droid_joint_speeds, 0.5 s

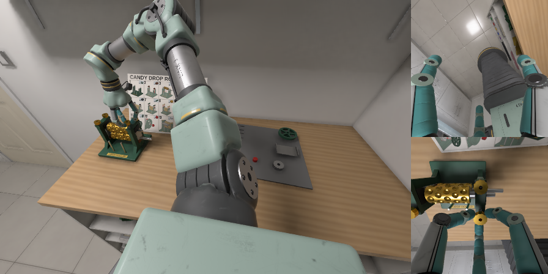R joints -36 127 6 80 -73 76 5, 456 -553 181, 0 0 -100, -86 50 0, 21, tips 0 -18 145, 17 10 146, -16 8 146. L joints 129 10 -94 75 -99 129 -68, 453 11 432, 0 0 -100, 0 -100 0, 142, tips 0 82 147, 71 -41 147, -71 -41 147. Torso joints 399. Base. Head -80 42. Camera 41 -85 581, 13 -73 -67, -98 -18 0

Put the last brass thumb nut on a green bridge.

[0.01, 0.00, 0.00, 0.01, -0.01, -0.01, 0.01, 0.96, 0.000, 0.000, 0.000, 0.000, 0.000, 0.000, 0.000, 0.000, 0.000, 0.00, 0.00, 0.00, 0.00, 0.00, 0.00, 0.00, 0.00, 0.000, 0.000, 0.000, 0.000, 0.000, 0.000, 0.000, 0.000, 0.000, 0.000, 0.000, 0.000, 0.000, 0.00, 0.00]
